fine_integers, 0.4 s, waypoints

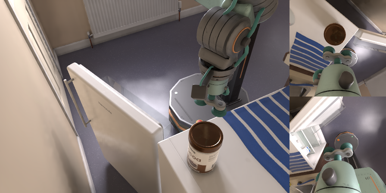R 506 79 1140, 0 0 -100, 0 -100 0, 40. L 520 599 1044, -1 -1 -100, 33 -95 1, 40. Camera 766 869 1443, -23 -66 -71, -91 40 -9
50578,7892,114026,-31414,-5,-17,4000,52040,59879,104420,30912,5167,-158,4000

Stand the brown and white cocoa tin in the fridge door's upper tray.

50539,7820,114056,-31416,-3,-4,4000,53712,62202,103620,30936,5313,-32,4000
